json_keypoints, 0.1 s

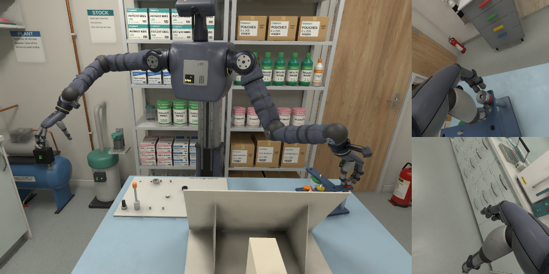R 475 -541 185, 0 0 -100, 91 -42 0, 96, tips 15 -12 123, 21 106 124, 4 106 125, -13 107 122, -28 104 102. L 306 677 140, 0 0 -100, 68 -73 0, 33, tips 15 -23 124, 24 -70 125, 6 -71 125, -10 -40 66, -21 -39 60. Base. Camera 1217 436 615, -88 -30 -37, -33 94 1
{"right": {"points": [474.6, -540.7, 305.3, 422.3, -516.3, 185.1, 527.3, -565.5, 185.4], "thumb": [15.0, -12.0, 123.1], "index": [21.1, 105.7, 124.2], "middle": [4.0, 106.2, 125.3], "ring": [-12.5, 106.7, 121.6], "little": [-28.2, 104.4, 102.2]}, "left": {"points": [306.3, 677.6, 260.1, 324.0, 657.8, 140.1, 288.0, 696.3, 140.0], "thumb": [15.1, -22.9, 124.1], "index": [23.8, -70.4, 125.0], "middle": [6.4, -70.7, 125.1], "ring": [-10.0, -39.9, 65.8], "little": [-21.3, -38.8, 59.7]}, "base": [0.0, 0.0, 0.000]}

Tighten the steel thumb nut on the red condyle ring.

{"right": {"points": [474.6, -540.6, 305.4, 422.3, -516.2, 185.2, 527.4, -565.4, 185.5], "thumb": [14.9, -11.9, 123.1]}, "left": {"points": [306.5, 678.0, 260.2, 324.5, 658.1, 140.3, 288.1, 697.0, 140.2], "middle": [6.5, -70.4, 125.0], "ring": [-10.1, -40.0, 66.0], "little": [-21.1, -38.8, 59.7]}}
